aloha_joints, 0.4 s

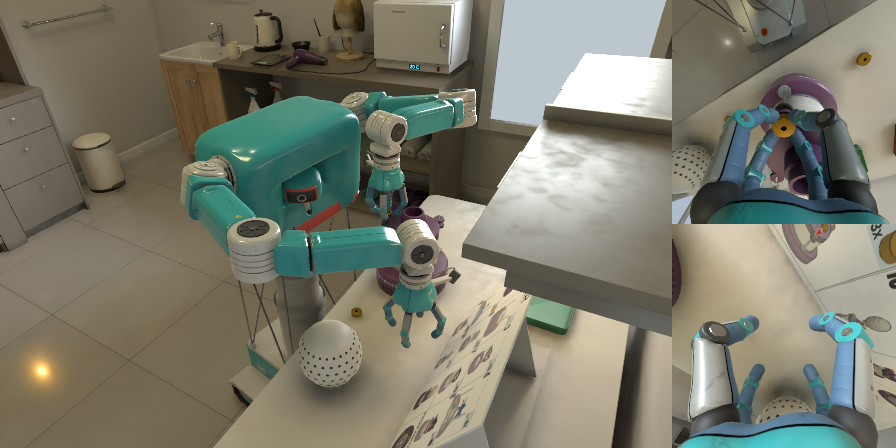R joints 89 40 -76 73 -87 87 -56, 560 -162 63, 0 0 -100, 29 -96 0, 74, tips 0 -43 123, 44 0 123, 0 44 123, -44 0 123. L joints 101 32 -64 107 -77 96 -146, 354 19 174, 0 -1 -100, -45 89 -1, 19, tips 0 16 123, 16 0 122, 0 -16 122, -16 0 122. Torso joints 346. Base. Camera 945 -754 783, -59 59 -55, 74 67 -6
[1.759, 0.561, -1.121, 1.867, -1.343, 1.683, -2.550, 0.15, 0.000, 0.016, 0.123, 0.016, 0.000, 0.122, 0.000, -0.016, 0.122, -0.016, 0.000, 0.122, 1.554, 0.701, -1.325, 1.278, -1.513, 1.517, -0.981, 0.58, 0.000, -0.043, 0.123, 0.044, 0.000, 0.123, 0.000, 0.044, 0.123, -0.044, 0.000, 0.123, 0.346, 0.000, 0.000, 0.000]

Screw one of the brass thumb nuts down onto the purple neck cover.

[1.755, 0.558, -1.117, 1.865, -1.344, 1.689, -2.599, 0.03, 0.000, 0.003, 0.115, -0.001, 0.000, 0.112, 0.000, 0.000, 0.114, 0.001, 0.000, 0.112, 1.554, 0.700, -1.326, 1.278, -1.513, 1.517, -0.981, 0.58, 0.000, -0.044, 0.123, 0.044, 0.000, 0.123, 0.000, 0.043, 0.123, -0.044, 0.000, 0.123, 0.346, 0.000, 0.000, 0.000]
